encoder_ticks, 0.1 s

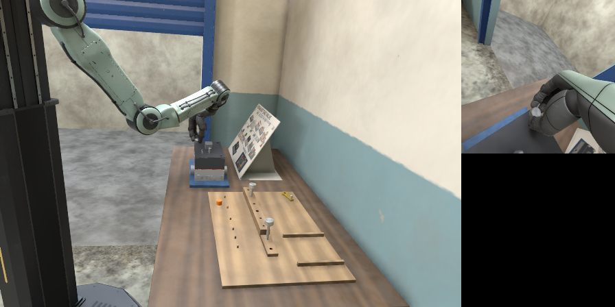R joints -54 30 81 38 -105 -75, 306 521 939, 0 -1 -100, -78 62 -1, 19, tips 20 36 149, 31 73 151, 8 74 150, -13 48 80. Torso joints 703. Base. Camera 748 -782 1343, -20 92 -32, 97 23 7
1432,2390,2965,2482,853,1190,19,20,36,149,31,73,151,8,74,150,-13,48,80,703,0,0,2048

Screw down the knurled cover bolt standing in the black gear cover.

1433,2388,2967,2483,855,1193,3,20,41,148,31,70,150,8,72,149,-13,48,79,703,0,0,2048
